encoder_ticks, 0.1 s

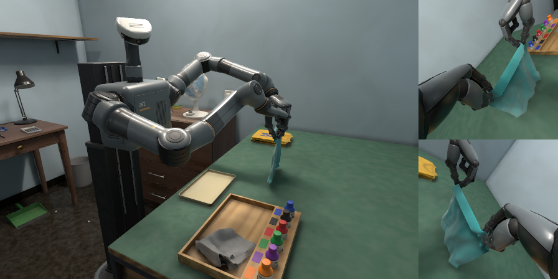R joints 70 18 -53 93 42 -72 39, 596 170 236, 13 10 -99, 75 64 16, 0, tips 18 35 123, 24 53 124, 6 47 124, -14 43 56. L joints -36 123 31 103 135 -31 -23, 579 365 234, 13 -8 -99, -86 49 -15, 0, tips 18 -43 121, 24 -57 125, 6 -55 123, -14 -43 57. Torso joints 595. Base. Camera 729 -790 536, -39 86 -33, 91 41 0
2841,2257,1440,3109,2524,1234,2491,0,18,35,123,24,53,124,6,47,124,-14,43,56,1635,3449,2399,3220,3586,1691,1785,0,18,-43,121,24,-57,125,6,-55,123,-14,-43,57,595,0,0,2048

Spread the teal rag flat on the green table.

2841,2284,1460,3086,2506,1252,2495,0,19,51,118,24,48,122,6,38,120,-13,43,56,1502,3559,2517,3110,3710,1721,1708,0,19,-53,117,23,-49,121,6,-49,121,-13,-42,56,596,0,0,2048
